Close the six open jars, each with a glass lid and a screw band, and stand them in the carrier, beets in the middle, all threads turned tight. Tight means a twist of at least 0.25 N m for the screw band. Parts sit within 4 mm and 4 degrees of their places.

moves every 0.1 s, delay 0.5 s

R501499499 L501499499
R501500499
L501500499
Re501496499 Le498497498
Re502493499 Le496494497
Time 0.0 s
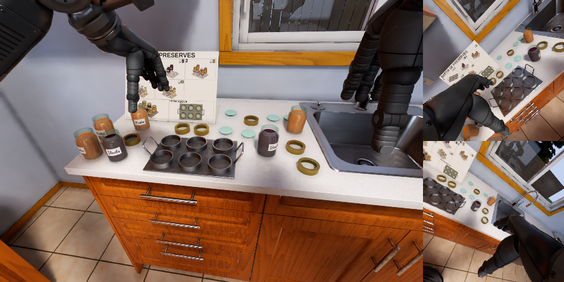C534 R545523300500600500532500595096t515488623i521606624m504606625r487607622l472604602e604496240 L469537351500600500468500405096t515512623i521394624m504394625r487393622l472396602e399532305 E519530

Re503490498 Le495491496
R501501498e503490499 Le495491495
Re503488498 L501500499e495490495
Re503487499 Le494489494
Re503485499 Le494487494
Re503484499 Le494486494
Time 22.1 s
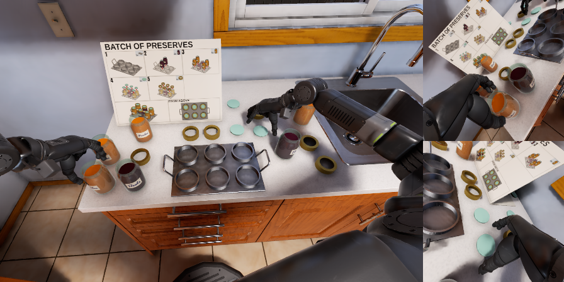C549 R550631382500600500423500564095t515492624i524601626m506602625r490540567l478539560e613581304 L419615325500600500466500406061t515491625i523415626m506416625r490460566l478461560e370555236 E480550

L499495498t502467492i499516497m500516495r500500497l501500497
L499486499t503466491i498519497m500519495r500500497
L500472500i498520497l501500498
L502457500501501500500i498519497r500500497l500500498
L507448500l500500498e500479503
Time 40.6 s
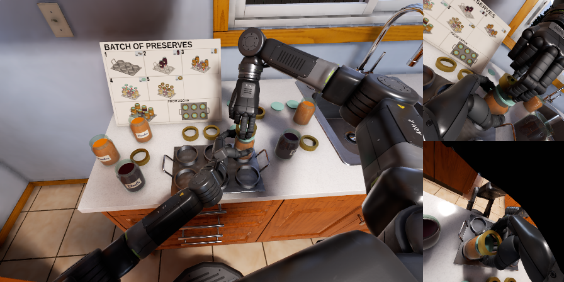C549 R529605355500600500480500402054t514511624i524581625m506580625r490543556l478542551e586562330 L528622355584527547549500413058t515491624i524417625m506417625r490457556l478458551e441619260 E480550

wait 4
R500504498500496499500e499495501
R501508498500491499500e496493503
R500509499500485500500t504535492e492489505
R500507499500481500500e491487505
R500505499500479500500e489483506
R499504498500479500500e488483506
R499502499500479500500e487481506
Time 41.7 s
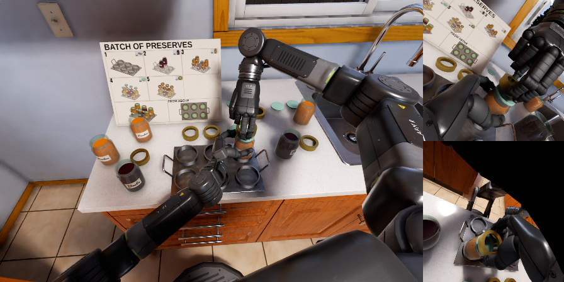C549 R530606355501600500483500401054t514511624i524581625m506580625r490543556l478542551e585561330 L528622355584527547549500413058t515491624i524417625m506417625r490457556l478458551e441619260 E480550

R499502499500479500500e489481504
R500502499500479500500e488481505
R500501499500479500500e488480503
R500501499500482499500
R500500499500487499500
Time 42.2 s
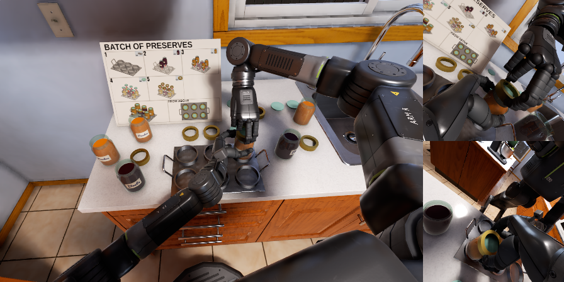C549 R530610355500600500515500401054t515511624i524581625m506580625r490543556l478542551e580553333 L528622355584527547549500413058t515491624i524417625m506417625r490457556l478458551e441619260 E480550

R500501499500493500500
Lt501465493
Rt499536492i499481497
L500499499
hold
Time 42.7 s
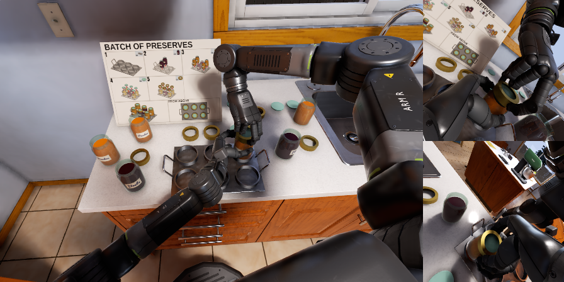C549 R530611355500600499545499411054t516511624i524581625m506580625r490543556l478542551e576546335 L529622355584527547549500413058t516491624i524417625m506417625r490457556l478458551e441619260 E480550

R500501499501506499500t497536492
R500501499501517499500
R500501499501532500500e514503496
R499501499501545500500 L500499499500501500500
R498500499501554500500t504534492i498482497m500482495e531504490
R498500498500557500500
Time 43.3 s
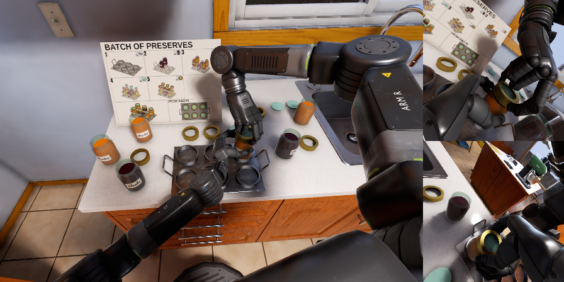C549 R530611355500600499550499414054t518511624i524581625m506580625r490543556l478542551e575546335 L529622355584527548550500413058t516491625i524417625m506417625r490457556l478458551e442619260 E480550

R497500498500558501500t504533493i497483497e542502481
R498500498501558501500
R498500499501559500500
R498501499500559500500t504535493m499483496e543499470 Le501501500
R498500499500558501500
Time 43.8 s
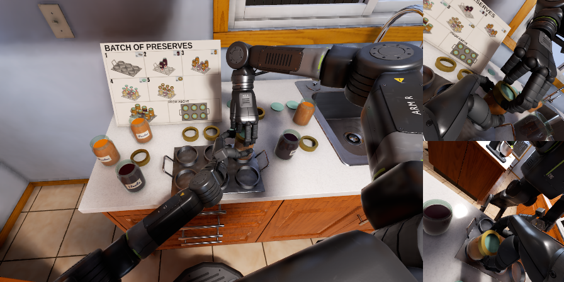C549 R530612355501600500497500400054t512511624i525580625m507581625r490543556l478542551e582548332 L529623355584527547549500413058t515491624i524417625m506417625r490457556l478458551e441619260 E480550

R498500499501556501500
R498500499501553501500t504536492i498483497
R498500499500547501500
R499500499500543500500e514494483
R498500499500541500500
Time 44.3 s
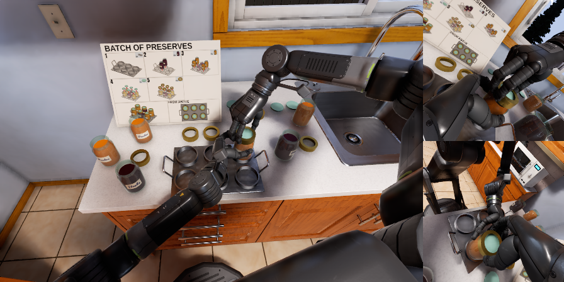C549 R529612355502600500411501454054t514511624i524580625m506580625r490543556l478542551e606548319 L528623355584527547549500413058t515491624i524417625m506417625r490457556l478458551e441619260 E480550

R498500499500539500500
R498500499500539500500
R499501499500540500500
R499500499501542500500
R499500499501545500500
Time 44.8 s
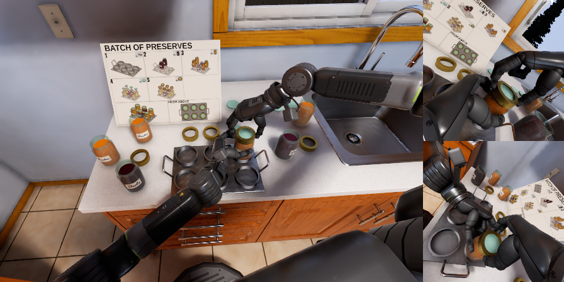C549 R529612355501600500406501533054t514510624i524580625m506580625r490543556l478542551e616545309 L528622355584527547549500413058t515491624i524417625m506417625r490457556l478458551e440619260 E480550

R498500499501549500500
R498500500500555500500
R498500500500557500500t506536492
R499500500501558500500e452499536
R499500499501558500500 Le502499500
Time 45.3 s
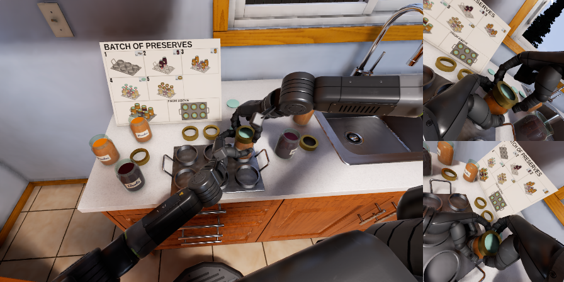C549 R530611355501600500446501584054t514511624i524580625m506580625r490543556l478542551e614545311 L528622355584527547549500413058t515491624i524417625m506417625r490457556l478458551e440619260 E480550

R499500499501558500500e452501527
R498501498500558500500e454492522
R498500498500556499500e452477518
R498500499500549499500e461475512
R498499499501539499500e470479507
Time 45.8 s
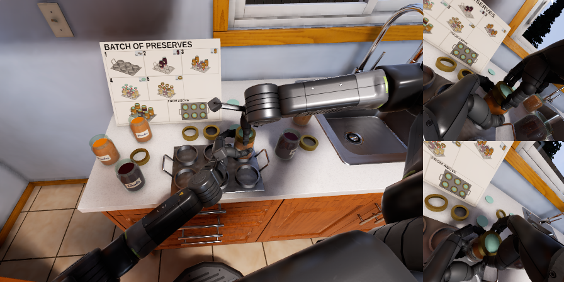C549 R530613356500600500534500594054t515510624i524580625m506580625r490543556l478542551e595547327 L528623355584527547549500413058t515491624i524417625m506417626r490457556l478458551e441619260 E480550

R499500499501524500500
Re493494501
hold
hold
hold
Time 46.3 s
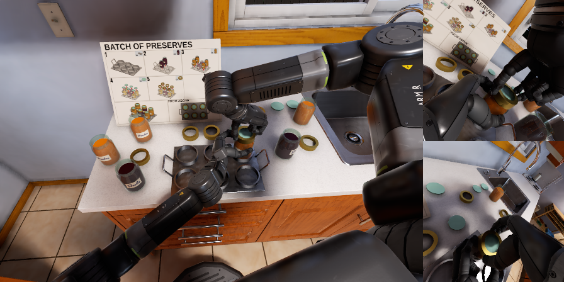C549 R530612355501600499595499533054t515511624i524580625m506580625r490543556l478542551e576538334 L529622355584527547549500413058t515491624i524417625m506417625r490457556l478458551e441619260 E480550

R498499499500499500500t503520497i498490499m500490498
R499499499500498500500t500502500i500499500m500499500
R499500499500498500500t500499500i500501500m500501500
R499500499500497500500t500499500i500501500m500501500 Lt504465493m500517496
R498499499500487500500t500499500i500502500m500502500
R498498499500474500500t500498500i500502500m500502500
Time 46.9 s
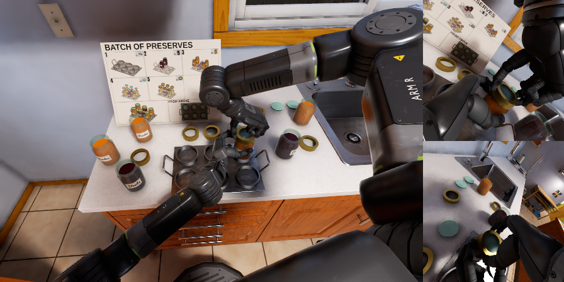C549 R530612355501600500598499518054t515511624i524580625m506580625r490543556l478542551e574536334 L529622355584527547549500413058t515491624i524417625m506417625r490457556l478458551e441619260 E480550

R499498499501459500500t500493500i500508500m501507500r500499502l500499501e520492492
R500498498500448500500t500492500i500510500m501512500r500498506l500499503
R500498497500442500500t500495500i500507500m501508500r500499504l500499503e540493482
R499498498499441501500i500502500m500502500r500498504l501499506e549504477
R498498498500441500500r500499505l501499505
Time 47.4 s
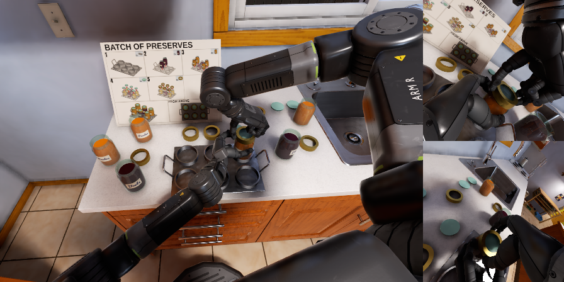C549 R530612355501600499595500531060t515508624i524583625m505583626r490543556l478542551e576536333 L529623355584527547549500413058t515491624i524417625m507417625r490457556l478458551e441619260 E480550

R499499499500441500500e557520466
R499499498500442500500r500501503
R500499499500445501500r500500502l500499501
R499497500500451501500r500500501
R500498500500457501500
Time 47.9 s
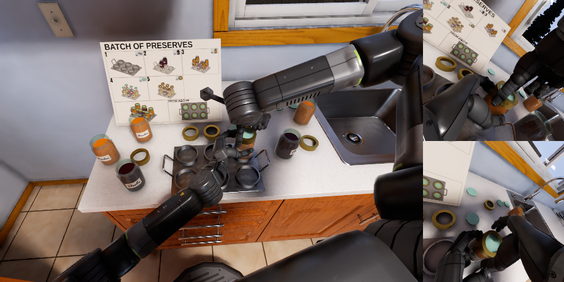C549 R530612355500600499535501594076t515501624i524592625m506593626r490540561l478540556e596535324 L529622355584527547549500413058t515491624i524417625m507417625r490457556l478458551e441619260 E480550

R499499500500460501500
R499499500500463501500
R500499500500464500500
R500499500500465500500
R499499500500464500500
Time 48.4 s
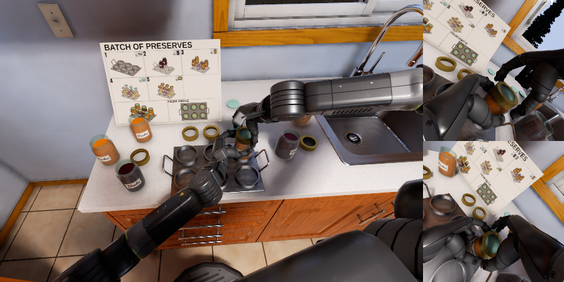C549 R529612355501600500447501585076t515501624i524592625m506592626r490540566l478539559e614541310 L528622355584527547549500413058t515491624i524417625m507417625r490457556l478458551e440619260 E480550

R499499499500462500500
R499499499500460500500
R499499499500455500500
R498499499499448500500
R498499499499443500500e464504531
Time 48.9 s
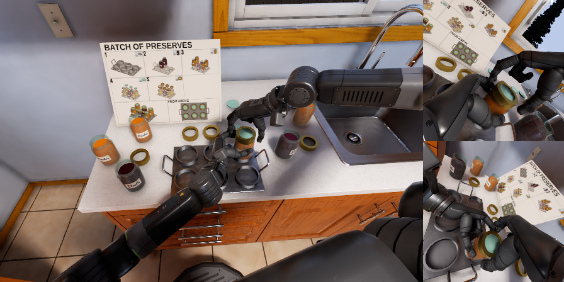C549 R529612355501600500407501538076t515501624i524592625m506592626r490540566l478539559e615542310 L528622355584527547549500413058t515491624i524417625m507417625r490457556l478458551e441619260 E480550

R498499499499440501500
R499498499500440501500e456499529
R499499498500440500500
R500499498500441499500e455498522
R500499498500440499500
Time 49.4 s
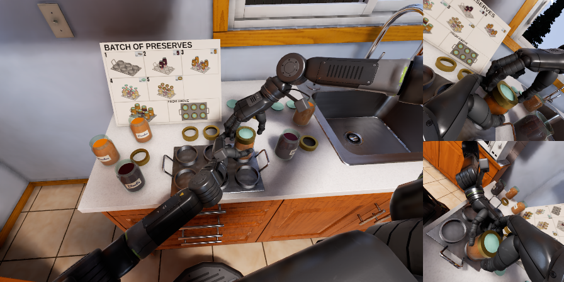C549 R529612355501600500407501464076t515501624i524592625m506592626r490540566l478539559e604545320 L528622355584527547549500413058t515491624i524417625m507417625r490457556l478458551e441619260 E480550

R500499499500440499500e462495513
R500499499501440499500
R500499499501444499500e474493507
R500498499500454499500
R500498499500468499500
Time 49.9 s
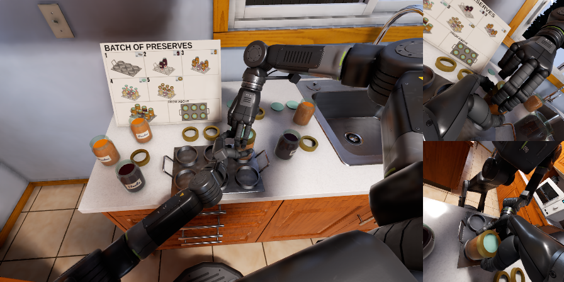C549 R529612355500600499481499402076t515501624i524592625m506592626r490540566l478539559e583545332 L529623355584527547549500413058t515491624i524417625m507417625r490457556l478458551e441619260 E480550

R500499499500484500500
hold
hold
hold
R500499499501501500500t500506500i500494500m500495500
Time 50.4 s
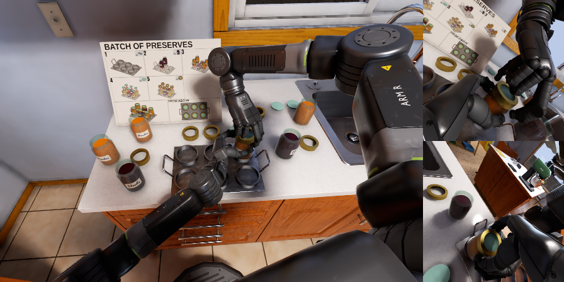C549 R530611355501600499565499424076t515501624i524592625m506592626r490540566l478539559e572542335 L529622355584527547549500413058t515491624i524417625m507417625r490457556l478458551e441619260 E480550

R500499499501502500500t500511500i500489500m500490500
Rt500512500i500488500m500488500
Rt500512500i500488500m500488500
Rt500504500i499498500m500499499
R499499500501503500500t501518498i499492499m500494498r500501498l501501498
R499499500501514500500t503531494i498486498m500488496r500500497e501499500
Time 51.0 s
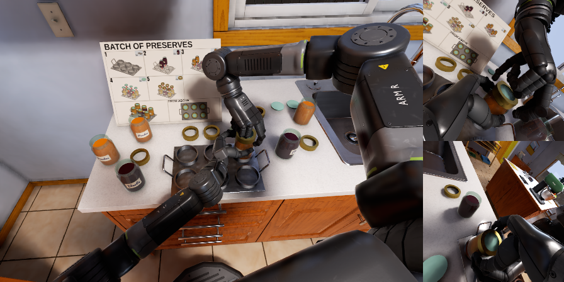C549 R530612355500600500571500430070t515504624i524589625m506589626r490540566l478539559e572542335 L529622355584527547549500413058t515491624i524417625m507417625r490457556l478458551e441619260 E480550

R499499499500527500500t503533493i498483498m500485496r500500497l501500497
R500499499500541500500t504535492i498479497m500481495r500500497l500500497
R500499499500552501500r500500497e523506494
R500499498501559501500r500500497l500500498
R500499499501560500500m499482496r500500497l501501498
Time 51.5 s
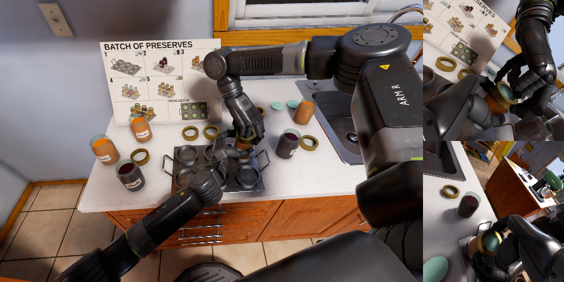C549 R530612355500600500565500424055t514512624i524583625m506583625r490540564l479540558e572542335 L529622355584527547549500413058t516491624i524417625m507417625r490457556l478458551e441619260 E480550

R500499498500560500500e541503483
R499499499500561501500r500501497l500501498
R499499499501561501500e547497473
R499499499501560501500
R499499498500560501500t504536491r500501499l500501499
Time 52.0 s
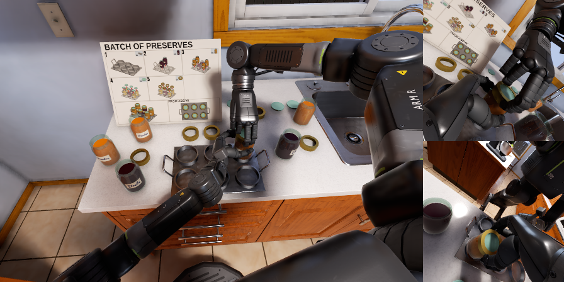C549 R530612355501600501486501401054t514512624i525582625m506582625r490540560l479540554e584545332 L529622355584527547549500413058t516491624i524417625m507417625r490457556l478458551e441619260 E480550

R499499498500559501500e540498466
R499499498500552501500
R498499498501544500500i498481497r499501499
R498499499501539500500
R499499498500537500500
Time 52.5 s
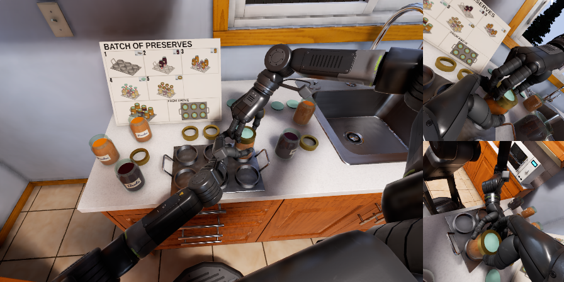C549 R530612355501600501408501460054t515512624i524581625m506581625r490541557l478541552e605544319 L528622355584527547549500413058t516491624i524417625m507417625r490457556l478458551e440619260 E480550

R499499498500536500500
R499499498500535500500e506508494
R499499499501536500500
R499500499501539500500
R498499499501541500500
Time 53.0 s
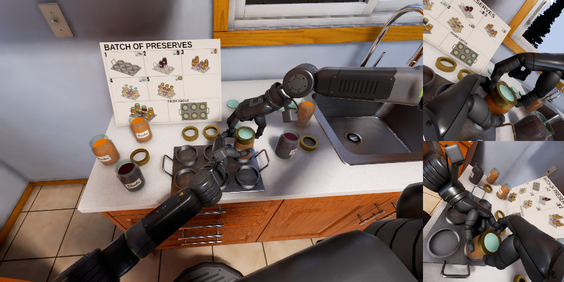C549 R530612355501600500407501536054t514512624i524581625m506581625r490542556l478542551e615542309 L528622355584527547549500413058t515491624i524418625m507417625r490457556l478458551e440619260 E480550

R498499500501546499500
R498499500500552499500t506534492m500484496r500501500
R498499500500557499500
R498499500501560499500
R498499500501560499500e449501537
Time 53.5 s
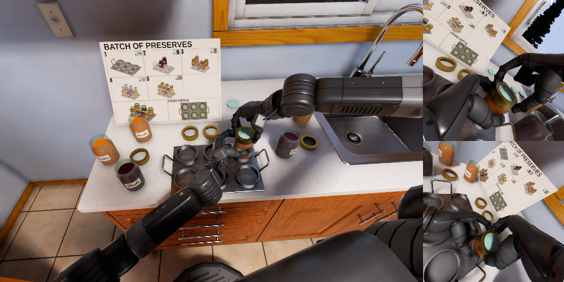C549 R530612355500600500445500584054t513513624i524581625m506581625r490542556l478542551e615545309 L528622355584527547549500413058t515491624i524418625m507417625r490457556l478458551e440619260 E480550

R498499500501561499500
R498499500500556499500e453502525
R498499500500547499500e459494518
R498499500500536499500e468486512
R499498499500527499500t510535492m500483496e477484507
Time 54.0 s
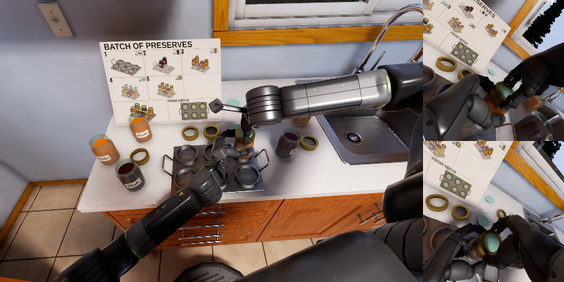C549 R530612355499600500535500594054t514512624i524581625m506581625r490543556l478542551e597545325 L528622355584527547549500413058t516491625i524417625m507417625r490457556l478458551e440619260 E480550

R499498499500518499500t515534492m499481496
Rt517533493i496482497e492493502
Rt519532493i496483497m498481496
Rt520531493m498482496
Rt521531494
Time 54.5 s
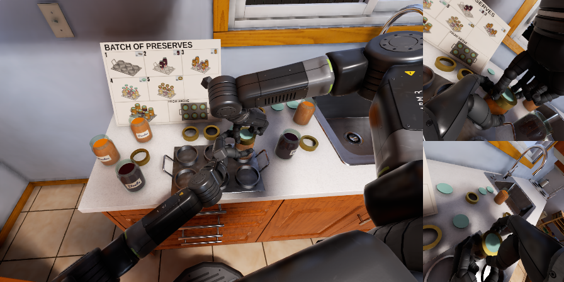C549 R530613355499600501587500550054t506513624i525581625m507583625r490543556l478542551e583544332 L529623355585527546548500412058t515491624i524417625m507417625r490457556l478458551e441619260 E480550

R499498499499503500500t514524497i497488499m498487498 Lt504474496i498515498m499514497
Rt505508500i499496500m499495500 Lt501491500i499505500m499505500
R499497499t499500500i500501500m500501500 Lt500501500i500499500m500499500
Rt499499500i500501500m500501500 Lt500501500i500499500
R500496498t500499500i500502500m500502500 L499498498t500501500i500498500m500498500
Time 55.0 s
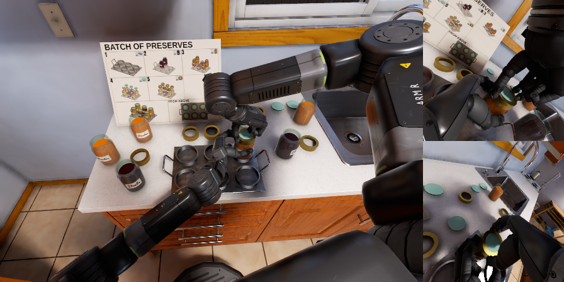C549 R530613355500600501591499542054t507513624i526581625m508583626r490543556l478542551e579540333 L529622355585527545547500412058t514490624i525417625m507416626r490457556l478458551e440618261 E480550

R500490498t500499500i500502500m500502500e499491499 L492496494t500502500i500498500m500498500
R499484500t502494500i499505500m500505500r500499501l500499501e498483498 L484493490t500506500i500495500m500495500r500501501l500501501
R498482505501498500500t506488500i499510500m500510500r500498504l500498504e500482497 L473490485500500501500t500510500i500489500m500490499r500501502
R498486513500494500500t507486500i498513500m499514499r500499503l500499503 L465489482499500502500t500512500i499489500m500487499r500502506l501502505
R499495526500489499500t506486500i499515499m499516499r500499506l501498503 L461488483496500506500t501508500i499492500m499491499r500501504l501501504
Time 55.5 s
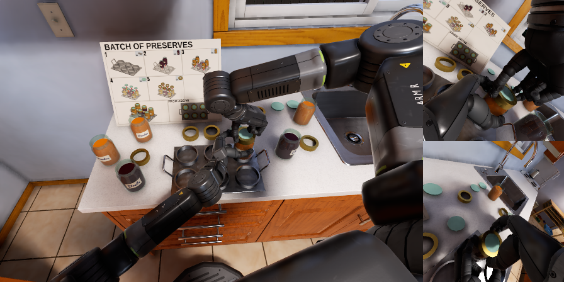C549 R530612355500600500592500540059t506510624i526583626m507585626r490543556l478542551e579540333 L529622355584528546548500412063t514493624i525414626m507414626r490457556l478458551e441619260 E480550

R499503538500485499500m499510499r500499505l501498503 L460487485494500511500m499497500r500503504l501502504e456480506
R498510545500482500500t502496500i499504500m500503500r500499505 L461487487492500515500r500502503l501502503e456472513
R498513548500481500500m500498500r500500502 L461489487491500517500r500501503l501501503e459469514
R498515548501480500500r500500502l501500501 L460489487490500519500
R498516547501480500500t501501500l501500501 L459489487489500519500r500500502
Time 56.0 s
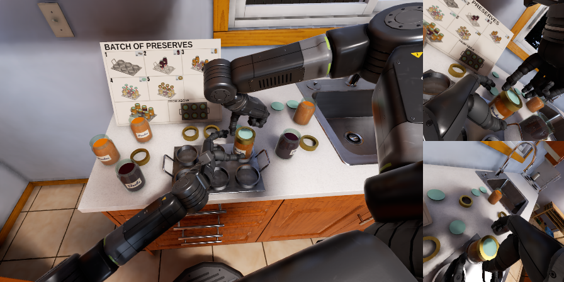C549 R529606361500600500589500546089t512495624i524598626m507600625r490541560l478540555e579534332 L516618348583531546549500413089t514505624i524402626m507401625r490459560l478460555e427618257 E480550

R497515546501480500500 L460488487489500518500r500500502l500499501
R497515547501480500500l500501501 L460489488490500518500e473466510
R497516548501480500500 L460489488490500519500r500499501
R497516547501480501500 L460490489490500519500
R497518546501480501500l500500501 L461489489489500518500
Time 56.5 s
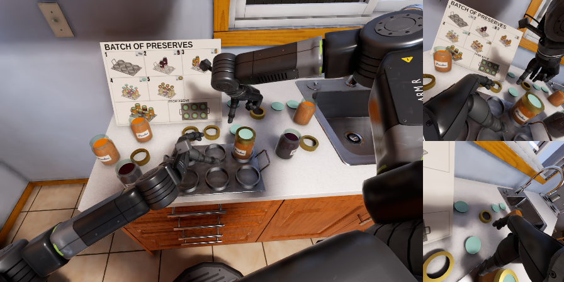C549 R529613384501600500570500571096t514491624i523602625m507602625r490540566l479538558e578538333 L496614342570560540549500413090t515506624i524401626m506401626r490461564l479462558e408604262 E480550

R498518545501481500500 L461489488489500518500
R498519541501481500500 L461490488489500519500e484469505
R498518534501482500500 L460491488490500519500e485470503
R498515522501486500500 L461492489490500518500e488473502
R499512511501491500500 L461493488489500518500e489477500
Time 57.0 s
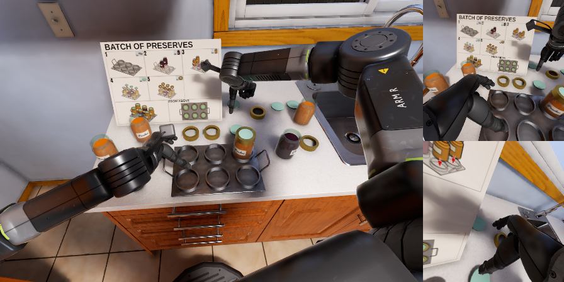C549 R528621407500600500543500590095t515492624i523602625m507602625r490540566l479539559e573546335 L476611336547584527550500413090t515506624i524401626m506401626r490460566l479461559e397589265 E480550

R499506503 L462495489489500518500e491479500
R500502500 L465498490491500516500e492483498
L474502492493500513500
L484506494495500508500
L493504497
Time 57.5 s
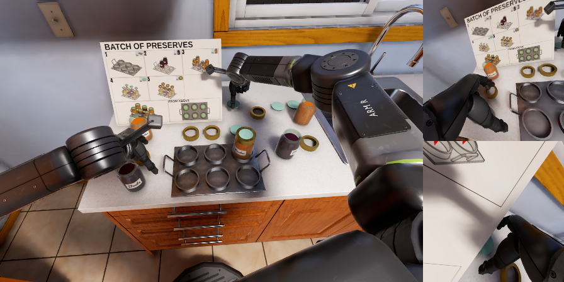C549 R527629422501600500518500598095t515492624i523602625m507602625r490540566l479539560e566555336 L455607330519598511550500413090t515506624i524401626m506401626r490460566l479461559e390576266 E480550

hold
L500499499500500501500
hold
hold
L500508499t500494500i500504500m500505500
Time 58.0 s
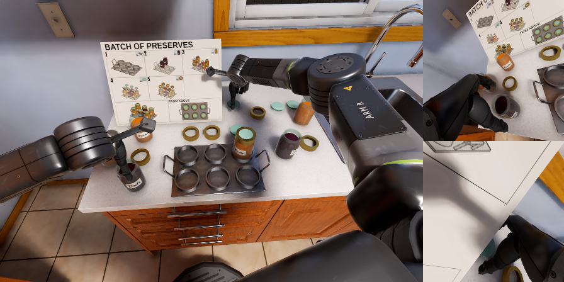C549 R527630423501600500517500598095t515492624i523602625m507602625r490540566l479539560e566555336 L444609326501600500550499413090t515506624i524401626m506401626r490460566l479461559e387571266 E480550

L500517499501500500500t500488500i500510500m500511500
L500520498t500488500i500510500m500511500
L500515498t500489500i500510500m500512500
L500508499t500488500i500510500m500512500
Lt500489500i500510500m500512500
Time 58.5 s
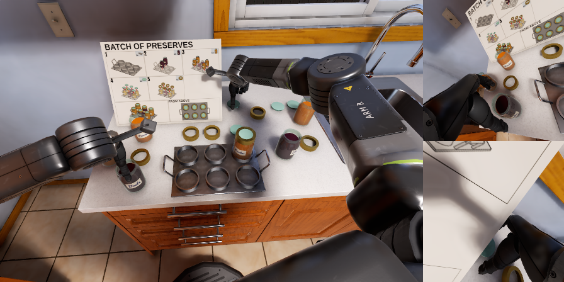C549 R527630423501600500517500598095t515492624i523602625m507602625r490540566l479539560e566555336 L443609326500600500550500413088t515505624i524402626m506402626r490460566l479461559e387571266 E480550

L500499499t500490500i500510500m500511500
Lt500501500i500499500m500501500
Lt501488499i499503499m500506498r500500499l500500499
L500498498t502474495i499509498m500512496r500500497l500500497
L500490498t502465491i499515497m500517494
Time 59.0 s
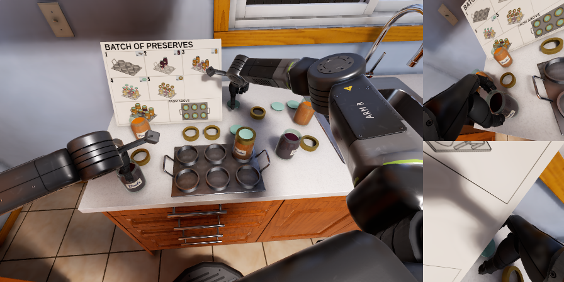C549 R527630423501600500517500598095t515492624i523602625m507602625r490540566l479539560e566555336 L443616326500600500550500413053t515488625i524419626m506421626r490460566l479461559e388575264 E480550

L502481500t502467492r500500497
L508467503501502500500t502465491i498518497m500521494r500500497l501499498
L518460506500505500500i498518497l501499498e509480520
L531461512500508500500r500500497l501499498e518481528
L543470518500510500500r500500497l500500498e528484534
L551482521500511500500e535490535
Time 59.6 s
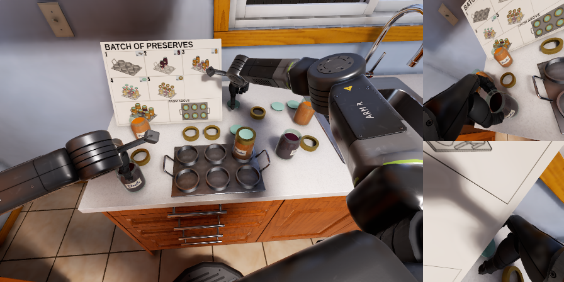C549 R527630423501600500517500598095t515492624i523602625m507602625r490540566l479539560e566555336 L444613326500600500550500413049t516485624i524421625m506421625r490460563l479461556e388574265 E480550

L553490522500511500500t502464490r500499498l500500498e538492533
L554495522500511500500e541496530
L553496522501511500500e541498526
L553498521501511499500r500499499l500499499e541497523
L553500521501511499500e541496520
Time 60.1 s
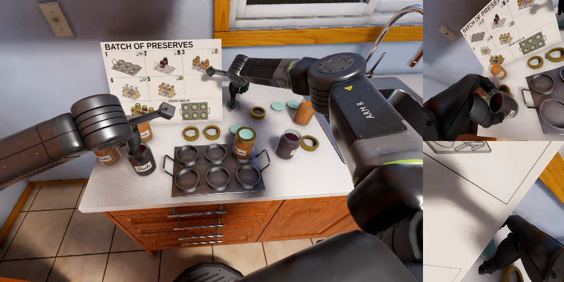C549 R527630423501600500517500598095t515492624i523602625m507602625r490540566l479539560e566555336 L459599333500600500538500408049t516486625i524422625m506422626r490460559l479460553e398566278 E480550

L552502521501511500500e541497517
L551505521501511500500r499499499l500499499e541493515
L544511518501511500500e533486512
L533515514501510499500e522483508
L519516508501508499500e512491504
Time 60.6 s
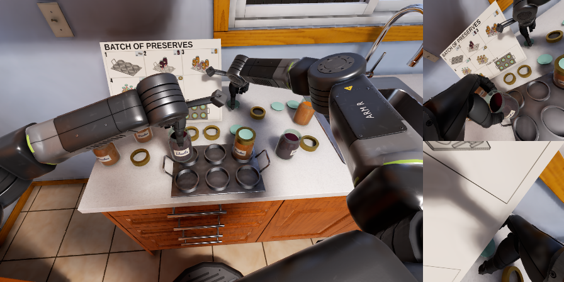C549 R527630423501600500517500598095t515492624i523602625m507602625r490540566l479539560e566555336 L486599344500600500520500402049t515486625i524422625m506422626r490459557l478459551e418564291 E480550

L508514503500505499500e506501501
L501509500e502503500
Le501502500
hold
hold
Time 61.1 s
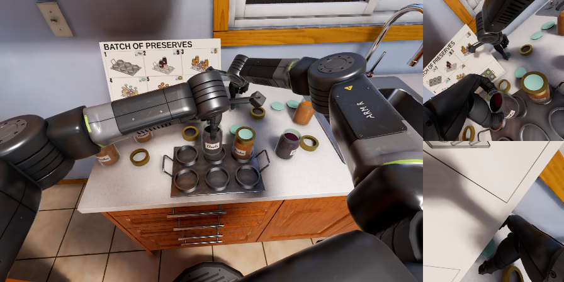C549 R527630422501600500517500598095t515492624i523602625m507602625r490540566l479539560e565555336 L505605353499600500503500400049t515486625i524422625m507422626r490458556l478458551e432559296 E480550

R500498498
hold
hold
L498497497
hold
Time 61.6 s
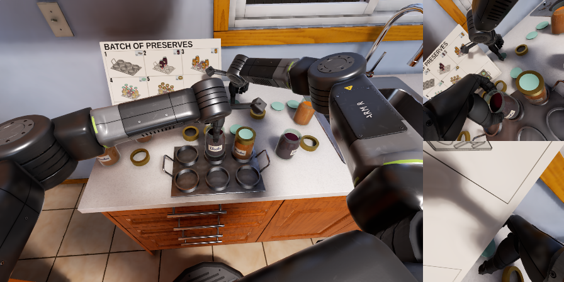C549 R527630422501600500517500598095t515492624i523602625m507602625r490540566l479539560e565555336 L506607353500600500501500400049t515486625i524422625m507422626r490458556l478458551e433560296 E480550

hold
hold
L500500499
L500502498
L499505498
L499506498
